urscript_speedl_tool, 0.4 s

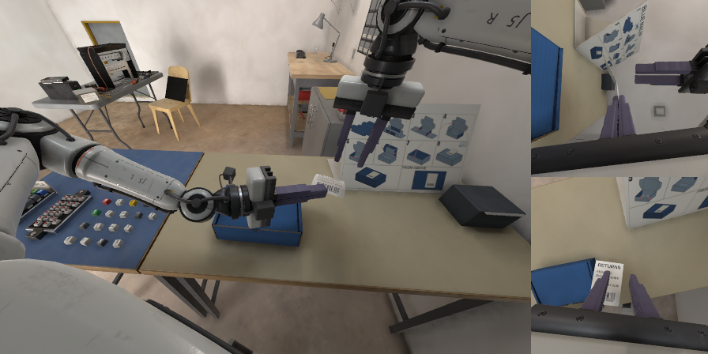R 200 247 342, 2 100 3, 90 0 -43, 40. L 123 294 277, 96 11 25, 8 -99 13, 0. Base. Camera 472, 0 67 74, 100 0 0

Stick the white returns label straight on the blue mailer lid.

speedl(in_tool([0.000, 0.000, 0.000, 0.00, 0.00, 0.00]), a=5) # right
rq_move(175) # right
speedl(in_tool([0.000, 0.000, 0.000, 0.00, 0.00, 0.00]), a=5) # left
rq_move(255) # left
set_base([-0.057, -0.005, 0.513])
